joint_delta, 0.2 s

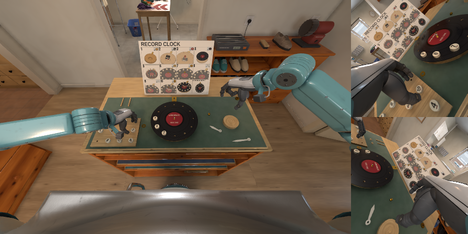R joints 49 57 -40 119 62 -73 18, 472 -234 177, 1 0 -100, 86 51 1, 47, tips 15 5 124, 15 89 124, 6 43 74. L joints 63 64 -86 130 29 -60 65, 408 215 68, 1 0 -100, -96 27 -1, 48, tips 15 -15 124, 24 -78 126, 7 -78 126. Torso joints 366. Base. Head 0 55. Camera 121 0 551, 57 0 -82, 0 -100 0

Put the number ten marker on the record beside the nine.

R500500500500500500500499t500500500i500500500m500500500 L494500498496493504503501t500500500i500500500m500500500 B500500500 E499500
